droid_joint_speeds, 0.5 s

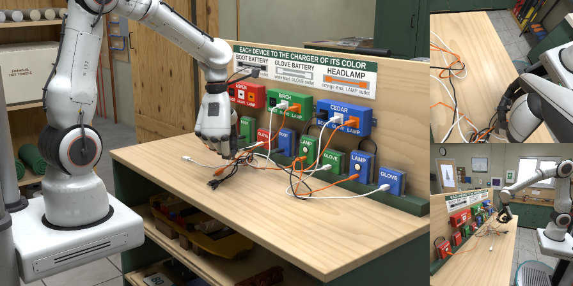R joints -7 9 114 -27 72 139, 559 26 94, 48 21 -85, -70 -49 -52, 0, tips 21 52 154, 27 78 158, 9 64 89, -14 61 79, -31 59 72. Torso joints 517. Base. Camera -312 -1111 570, 55 78 -30, 81 -58 -2

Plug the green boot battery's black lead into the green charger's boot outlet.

[-0.19, 0.42, -0.32, -0.57, 0.60, 0.41, 1.00, 0.000, 0.000, 0.000, 0.000, 0.000, 0.000, 0.000, 0.000, 0.000, 0.000, 0.000, 0.000, 0.000, 0.000, 0.000, 0.000, 0.000, 0.000, 0.000]
